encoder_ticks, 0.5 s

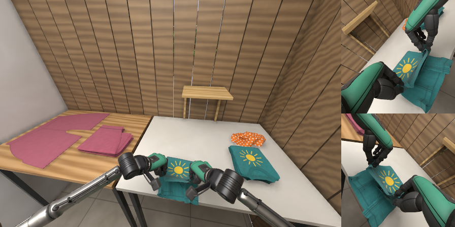R joints 24 39 -50 125 18 -66 37, 413 -39 890, 10 9 -99, 89 44 13, 0, tips 15 42 125, 22 54 127, 2 48 126, -13 47 122, -28 49 109. L joints 16 46 -37 124 31 -58 22, 425 104 886, 10 -8 -99, -85 51 -12, 0, tips 14 -39 125, 22 -52 126, 1 -50 126, -13 -47 122, -27 -49 109. Torso joints 312. Base. Camera 118 14 1392, 85 13 -50, 15 -99 -1
2320,2492,1483,3468,2249,1301,2469,0,15,42,125,22,54,127,2,48,126,-13,47,122,-28,49,109,2231,2573,1630,3461,2397,1385,2297,0,14,-39,125,22,-52,126,1,-50,126,-13,-47,122,-27,-49,109,312,0,0,2048

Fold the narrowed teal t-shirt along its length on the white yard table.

2448,2437,1521,3404,2394,1195,2402,0,21,80,103,19,30,115,6,37,119,-13,47,122,-28,49,109,2380,2517,1633,3392,2507,1258,2254,0,21,-80,102,18,-27,114,5,-38,119,-13,-47,122,-27,-49,109,312,0,0,2048
